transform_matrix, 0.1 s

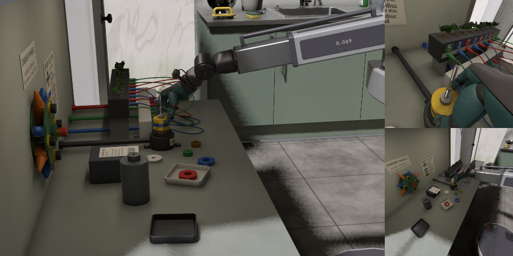R 789 -176 903, 37 22 -90, 46 -89 -3, 29, tips 15 14 123, 15 80 123, 6 36 87, -9 31 79, -18 33 70. Camera 906 1580 1486, -12 -94 -33, -99 13 -2
matrix: 0.804 0.463 0.373 0.789 0.406 -0.886 0.224 -0.176 0.435 -0.029 -0.900 0.903; gripper: 0.029; thumb: 0.015 0.014 0.123; index: 0.015 0.080 0.123; middle: 0.006 0.036 0.087; ring: -0.009 0.031 0.079; little: -0.018 0.033 0.070

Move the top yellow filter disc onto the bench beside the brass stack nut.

matrix: 0.804 0.463 0.373 0.789 0.407 -0.886 0.224 -0.176 0.434 -0.028 -0.900 0.903; gripper: 0.013; thumb: 0.016 0.027 0.120; index: 0.016 0.065 0.122; middle: 0.006 0.034 0.083; ring: -0.009 0.030 0.075; little: -0.017 0.032 0.066
